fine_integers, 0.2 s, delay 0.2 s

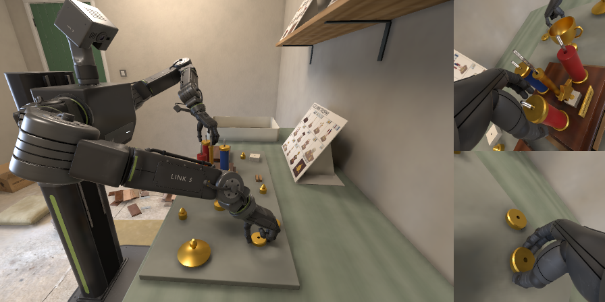R 625 -287 28, 0 0 -100, 97 25 0, 37, tips 12 12 105, 20 62 106, 5 62 105, -8 34 55, -18 33 50. L 435 76 164, -2 -1 -100, -86 50 1, 53, tips 12 -6 105, 20 -72 105, 6 -71 105, -8 -35 51, -18 -33 46. Base. Camera 567 -709 440, -6 93 -37, 100 6 0
62540,-28671,2768,19141,24835,-7,3721,1246,1183,10475,2006,6153,10594,489,6176,10500,-821,3357,5505,-1796,3284,5000,43545,7590,16391,15522,-27032,28,5260,1246,-633,10474,2034,-7169,10535,593,-7139,10533,-820,-3488,5125,-1815,-3337,4622,0,0,0

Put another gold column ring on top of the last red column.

61744,-27747,5375,19143,24836,-18,2045,1345,2579,10258,1908,5357,10457,488,5552,10386,-818,3357,5089,-1687,3284,4644,43691,8318,18211,15691,-26788,25,4540,1256,-1002,10473,2034,-6682,10534,569,-6671,10532,-817,-3353,5523,-1724,-3319,5058,11,-14,0
